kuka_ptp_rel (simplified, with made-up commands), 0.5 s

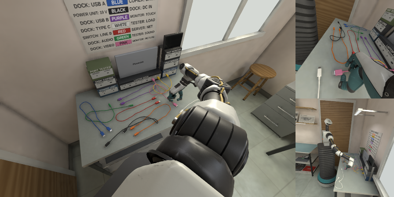R joints 0 65 48 109 -89 -89, 219 -592 827, -23 20 -95, 65 76 0, 16, tips 17 25 106, 17 68 107, 6 43 77, -10 40 66, -22 39 60. Torso joints 396. Base. Head -50 50. Camera 45 -66 1493, 40 -49 -78, -77 -64 1

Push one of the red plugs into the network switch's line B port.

PTP_REL {A1 -7.60, A2 4.76, A3 9.61, A4 7.38, A5 2.73, A6 6.41}
GRIP(7.1)
SET_thumb({thumb_x 1.1, thumb_y 7.5, thumb_z -2.2})
SET_index({index_x 1.1, index_y -6.8, index_z -2.2})
SET_middle({middle_x 0.1, middle_y 0.1, middle_z -3.9})
SET_ring({ring_x 0.1, ring_y -0.1, ring_z -0.5})
SET_little({little_x 0.5, little_y -0.2, little_z -0.6})
